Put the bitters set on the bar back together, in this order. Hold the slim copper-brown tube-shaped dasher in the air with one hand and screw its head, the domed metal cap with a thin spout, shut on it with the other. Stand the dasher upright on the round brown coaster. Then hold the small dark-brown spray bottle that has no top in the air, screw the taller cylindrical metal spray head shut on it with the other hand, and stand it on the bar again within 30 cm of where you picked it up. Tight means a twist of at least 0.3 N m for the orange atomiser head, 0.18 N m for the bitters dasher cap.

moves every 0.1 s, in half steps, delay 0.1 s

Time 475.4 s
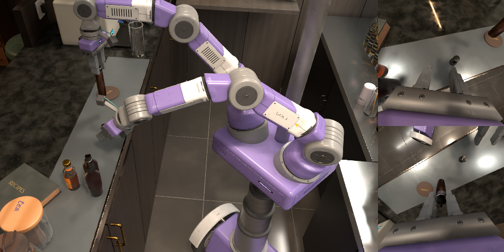C543 R424677509500600500472500404027e498631508 L434705459442574534551500586042e541646446

R486536596500424500500
R488538591500428500500
R489538574500438500500
R491536554502454501500
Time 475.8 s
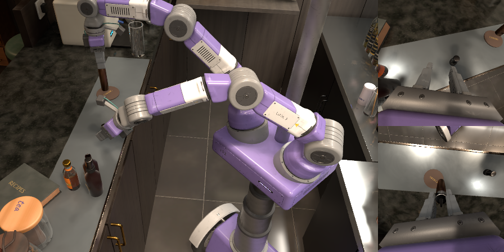C543 R422685529501600500525499403027e495634517 L434706459442574534551500586042e541646446

R496530534502470501500
R499522516500486500500
R501514504500494500500
hold
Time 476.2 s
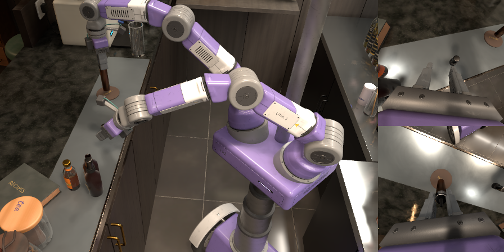C543 R421692535501600500543500410027e494637520 L434706459442574534551500586042e541646446

hold
R500498500
hold
hold
